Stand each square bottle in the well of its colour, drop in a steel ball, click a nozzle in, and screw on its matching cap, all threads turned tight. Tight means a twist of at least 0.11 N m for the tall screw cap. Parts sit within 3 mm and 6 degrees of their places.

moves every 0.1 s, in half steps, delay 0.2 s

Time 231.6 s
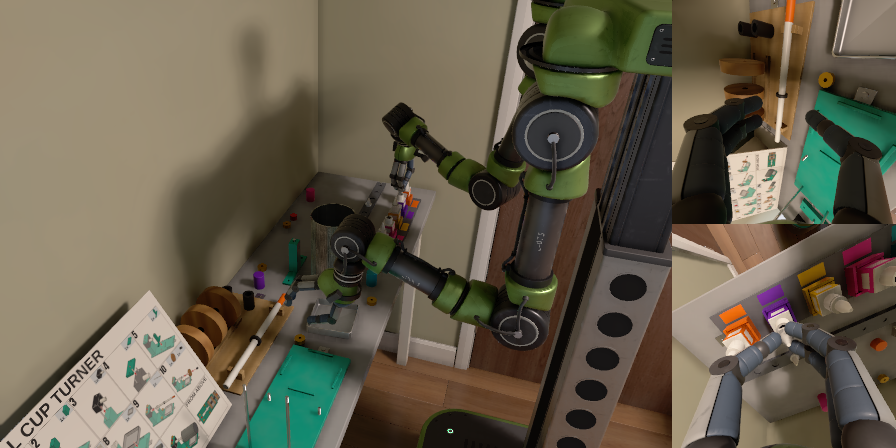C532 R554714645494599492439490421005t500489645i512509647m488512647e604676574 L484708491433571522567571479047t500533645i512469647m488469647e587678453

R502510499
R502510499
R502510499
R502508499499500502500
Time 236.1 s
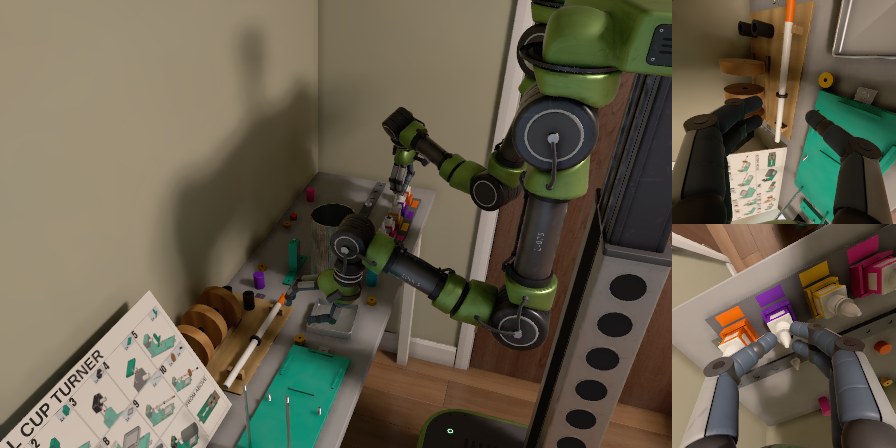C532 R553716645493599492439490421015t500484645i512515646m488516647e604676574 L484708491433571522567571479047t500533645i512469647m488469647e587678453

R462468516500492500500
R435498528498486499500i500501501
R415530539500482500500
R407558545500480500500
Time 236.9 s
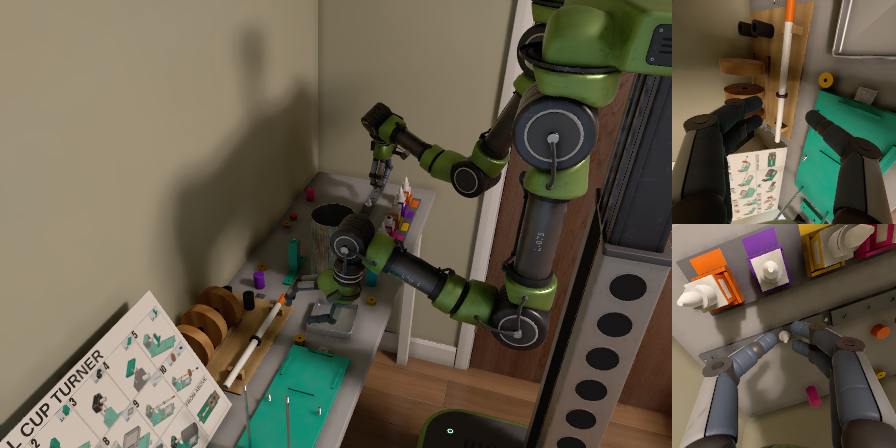C532 R534719654496599490451490413016t500483645i512516647m488516647e590670586 L483708491433571522567571479047t500533645i512469647m488469647e587678453

R491554503
R498536499
R501520498
R501510498
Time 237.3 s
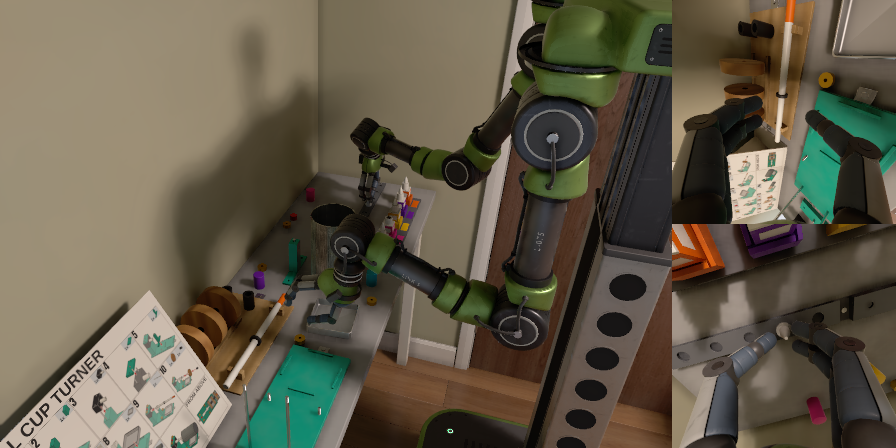C532 R530730657495599490454489412016t500483645i512516647m488516647e587669588 L484708491433571522567571479047t500533645i512469647m488469647e588678453

hold
hold
R502498499
hold
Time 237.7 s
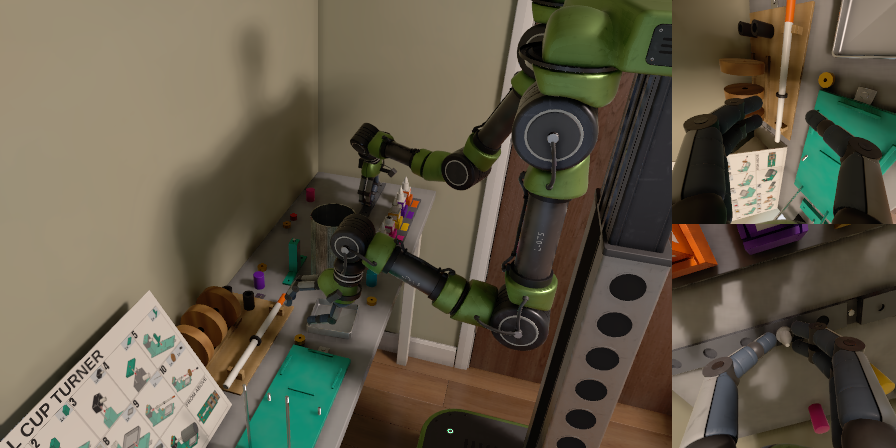C532 R529733657495599491454489412016t500483645i512516647m488516647e587669588 L484708491433571522567571479047t500533645i512469647m488469647e587678453

hold
Rt500505500i500494500m500495500
R502498499
R502498499500498500500i500494500m500495500
Rt500505500i500494500m500495500
Rt500505500i500494500m500495500
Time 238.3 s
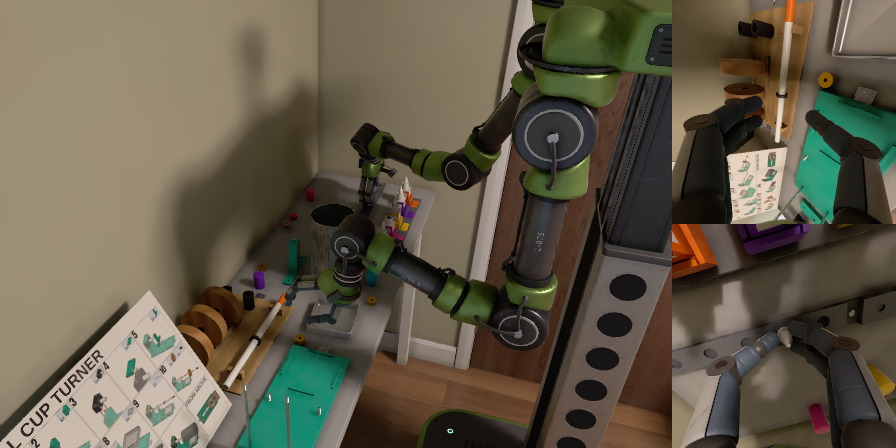C532 R529733657495599491454489412008t500487645i512512647m488512647e587669587 L484708491433571522567571479047t500533645i512469647m488469647e587678453

Rt500501500i500498499m500499500
Rt500503498i500496497m500497498
hold
Ri500496498
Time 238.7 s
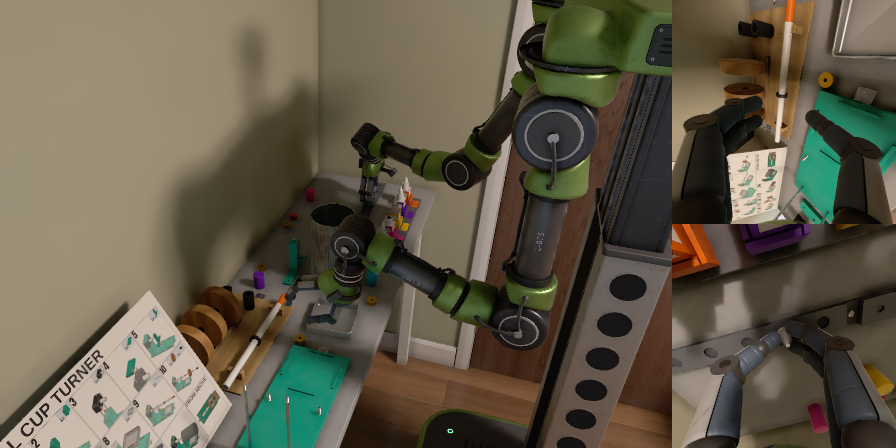C532 R530733657495599491454489412005t500488646i512510648m488511648e587669587 L484708491433571522567571479047t500533645i512469647m488469647e587678453

hold
R501494498
R501486498
R503468490501498498500
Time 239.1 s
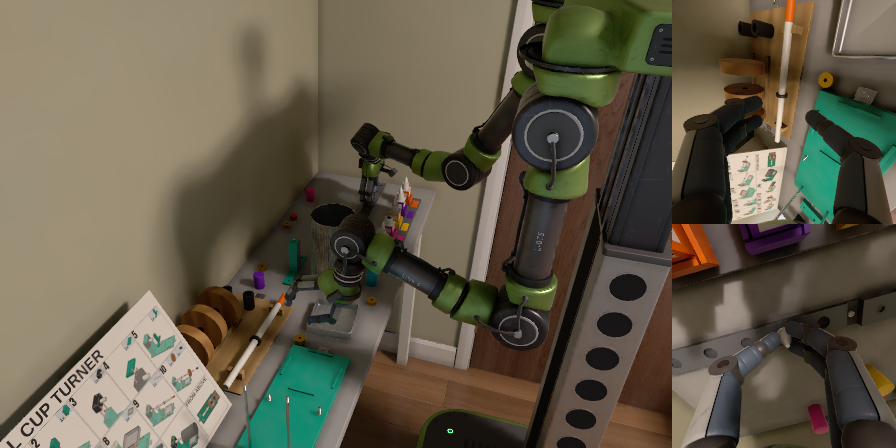C532 R530733657495599491454489412005t500488645i512510647m488511647e587669587 L484708491433571522567571479047t500533645i512469647m488469647e587678453

R507452477501494498500
R514438448500484500500i500498499
R521432417500474500500
R529430390500466500500
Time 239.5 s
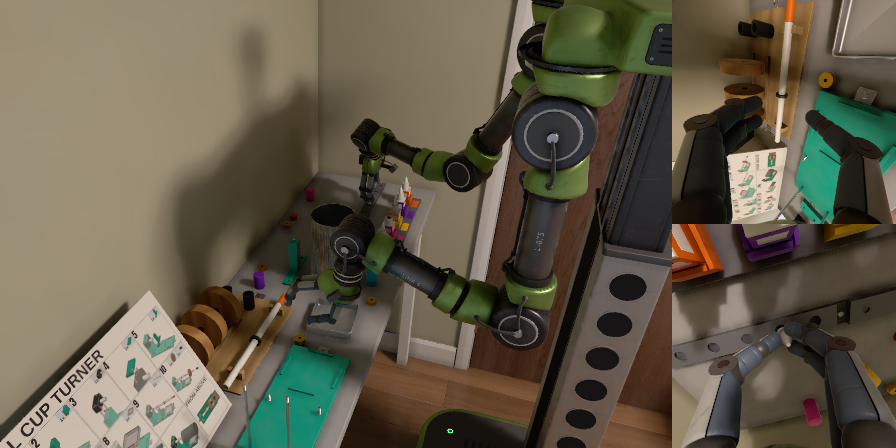C532 R530728655496599491456490411004t500489645i512509646m488510646e588669586 L484708491433571522567571479047t500533645i512469647m488469647e587678453

R533432372500460500500
R535436364500458500500
R536444362498456499500
R535454373498458499500
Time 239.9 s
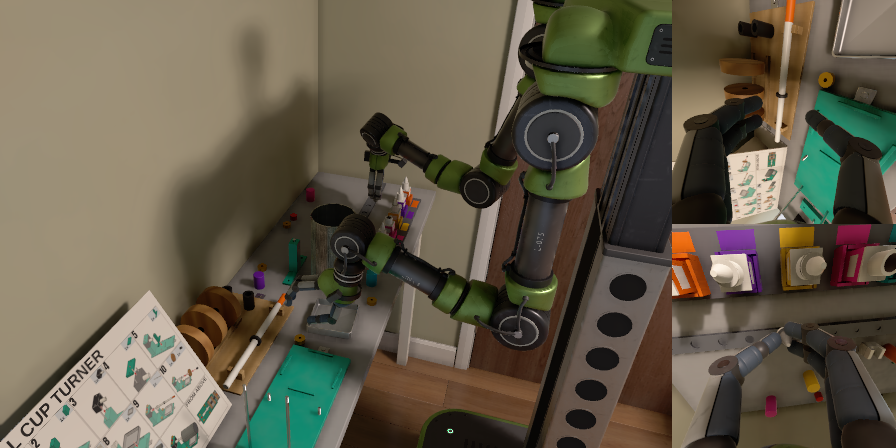C532 R535715633498600491478490403004t500489645i512509646m488510646e601676572 L484708491433571522567571479047t500533645i512469647m488469647e587678453

R532468387498462499500
R524488413498472499500
R517506438498480499500
R510514467
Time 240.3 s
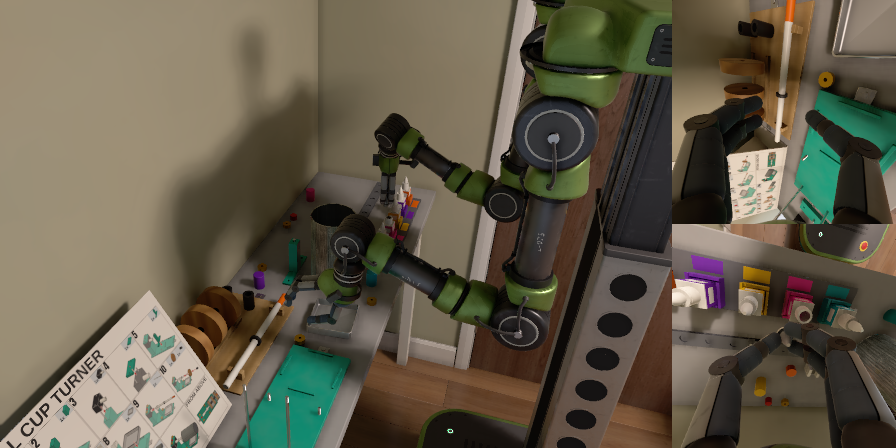C532 R540709614500600490500490400004t500489645i512509646m488510646e612678562 L484708491433571522567571479047t500533645i512469647m488469647e587678453

R505514485
hold
R501504498
hold
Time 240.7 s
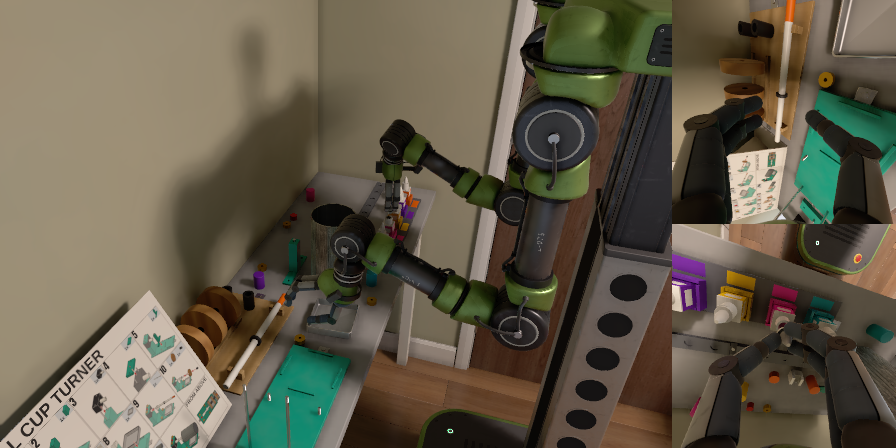C532 R541711610501599490504490401004t500489645i512509646m488510646e615678560 L484708491433571522567571479047t500533645i512469647m488469647e587678453

hold
hold
R502506501
R502512501
R502514501
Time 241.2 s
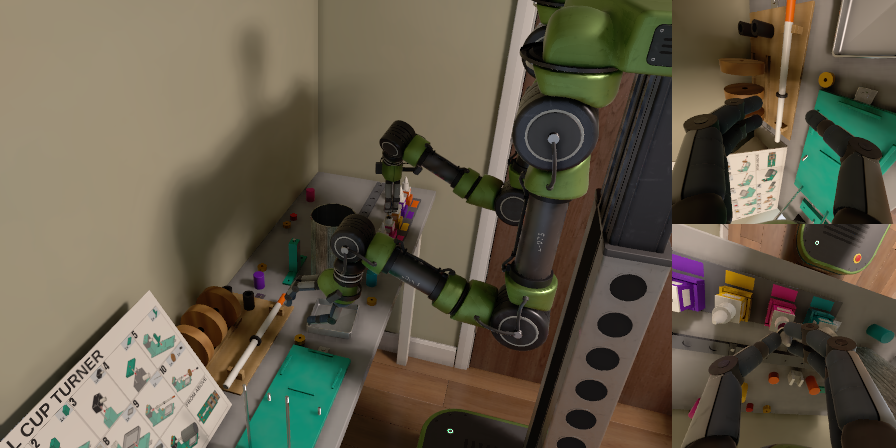C532 R541712610501599490504490401004t500489645i512509646m488510646e616678560 L484708491433571522567571479047t500533645i512469647m488469647e587678453

R501510498
R502510499
R502510499499500502500
R502512499
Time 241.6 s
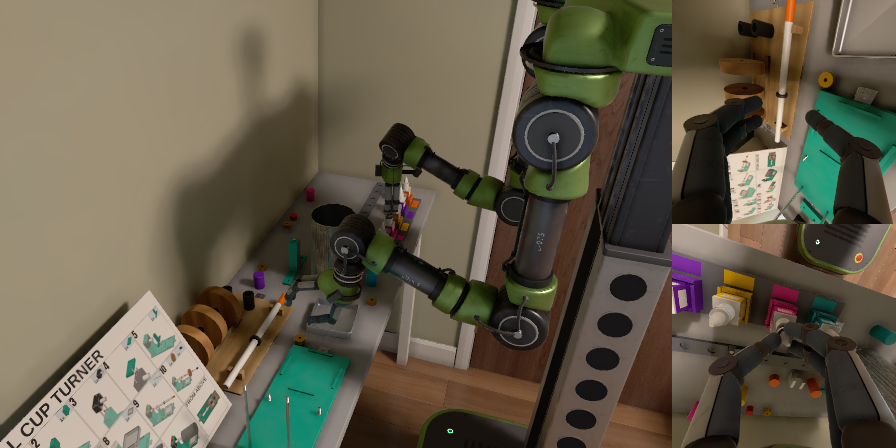C532 R541714610501599490504490401004t500489645i512509646m488510646e616678560 L484708491433571522567571479047t500533645i512469647m488469647e587678453

R502510499
R502510499
hold
hold
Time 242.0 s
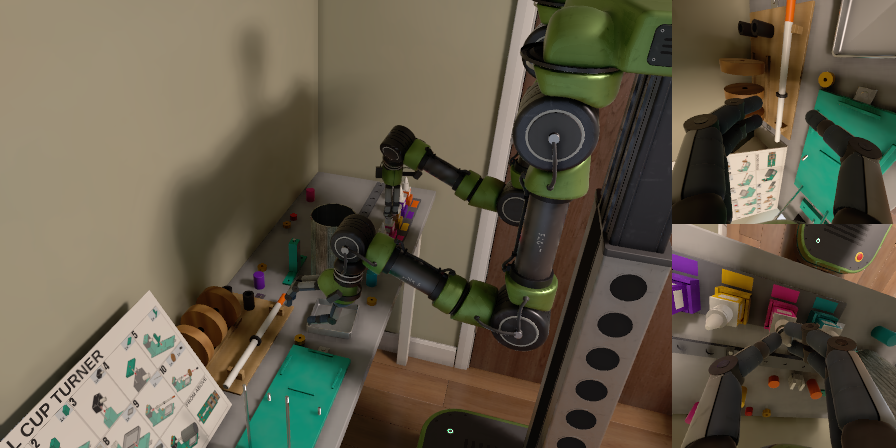C532 R541715610500599490504490401003t500489645i512509646m488510646e617678560 L484708491433571522567571479047t500533645i512469647m488469647e587678453

hold
R504514499
R504522499
R506528500
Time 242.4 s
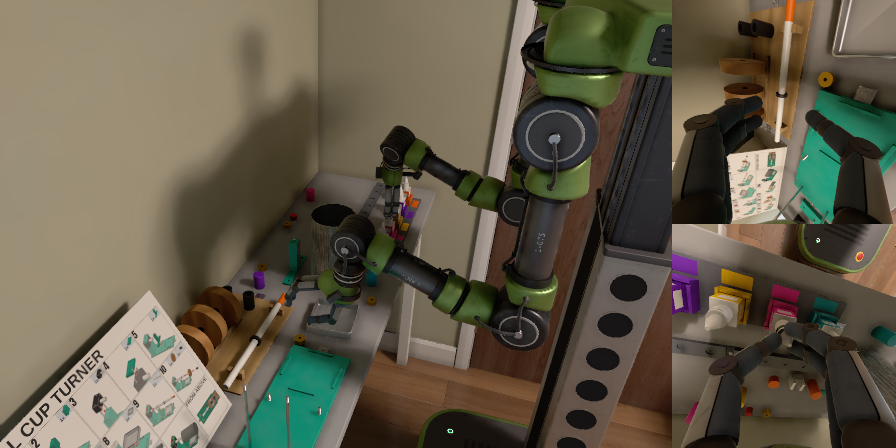C532 R541715610500599490504490401003t500489644i512509646m488510646e617678560 L484708491433571522567571479047t500533645i512469647m488469647e587678453

R507534498
R509536498
R509540498
R509542498
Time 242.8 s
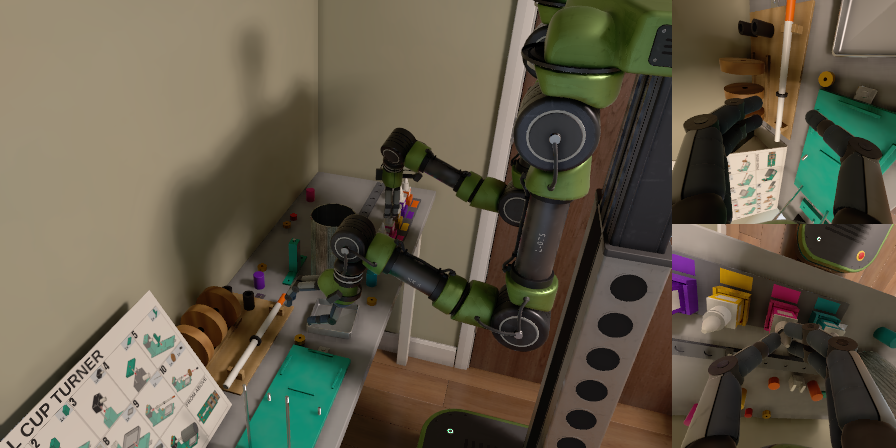C532 R541717610499599490505490401004t500488645i512508645m488510645e617678560 L484708491432570522567571479047t500533645i512469647m488469647e587678453

R509538498
R506528500
R504516499
R502508501
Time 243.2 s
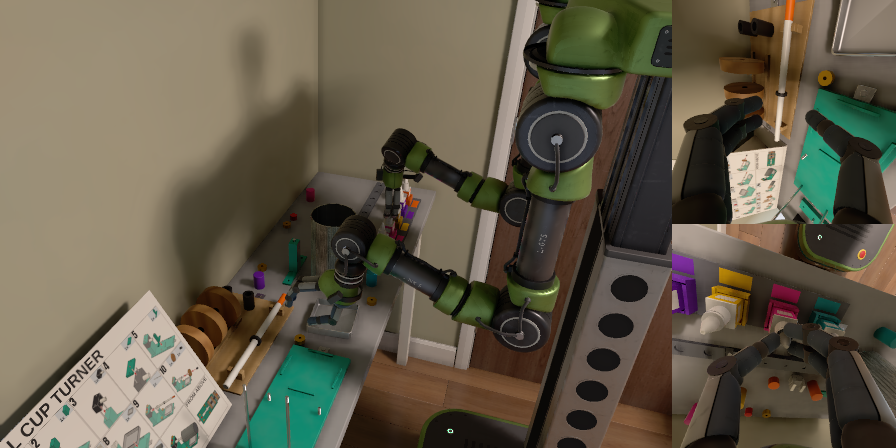C532 R541717609498599490505490401004t500488644i512508644m488510645e617678559 L484708491432570522567571479047t500533645i512469647m488469647e587678453

R502500501
R502500499
R502500499
hold
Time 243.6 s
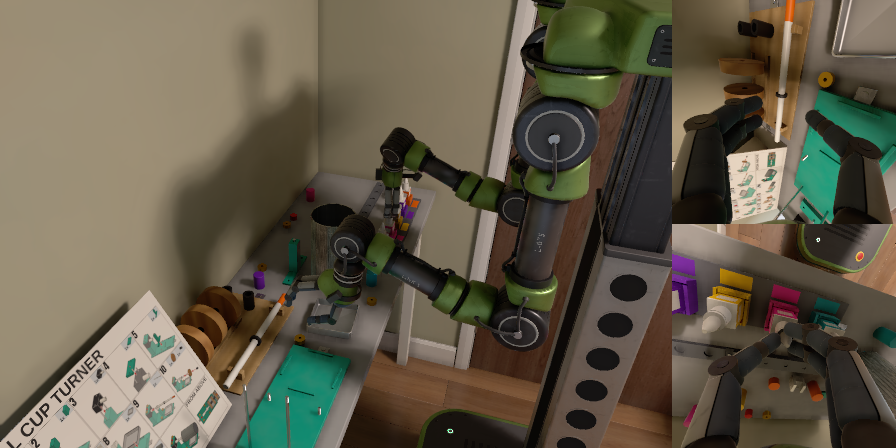C532 R541716610500599489504489401004t500489645i512509646m488510646e617678560 L484708491433571522567571479047t500533645i512469647m488469647e587678453

hold
hold
hold
hold
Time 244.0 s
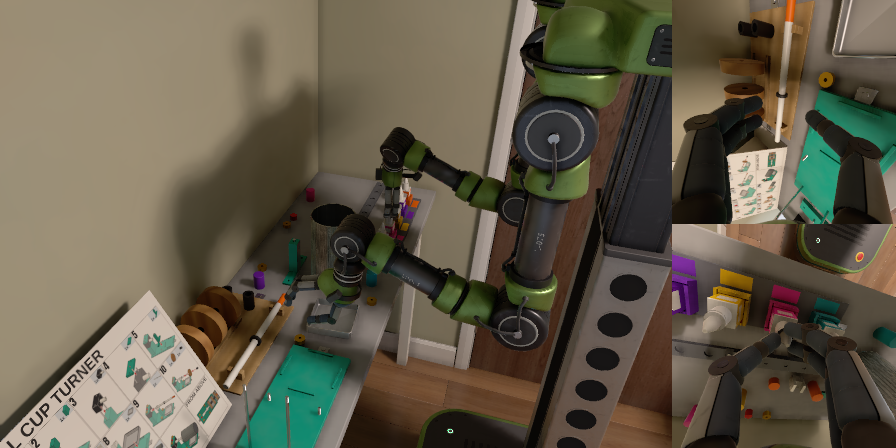C532 R541716610500599489504489401004t500489645i512508646m488510646e617678560 L484708491433571522567571479047t500533645i512469647m488469647e587678453

hold
hold
hold
hold
